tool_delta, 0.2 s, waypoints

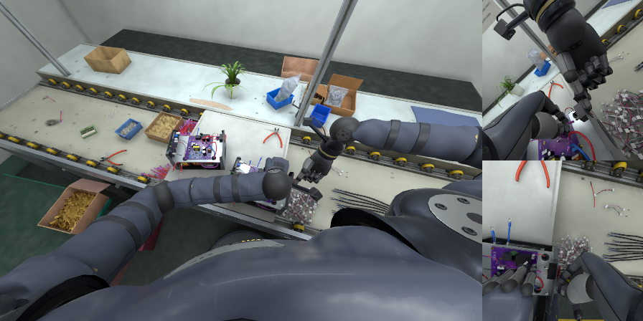R 195 525 221, -60 54 -58, 42 84 34, 0, tips 14 42 124, 17 53 126, 6 44 68, -10 41 60, -22 40 55. L 133 548 249, 1 100 6, -33 6 -94, 0, tips 14 -40 126, 17 -54 126, 6 -46 62, -10 -42 56, -22 -42 51. Base. Head -13 60. Camera 731, 0 86 51, 100 0 0

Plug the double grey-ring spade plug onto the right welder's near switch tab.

R500500500t500503499i500496499m500500500r500500499l500500500 L500500500500500500500t502484494i502516494m500500500r500500500l500500500
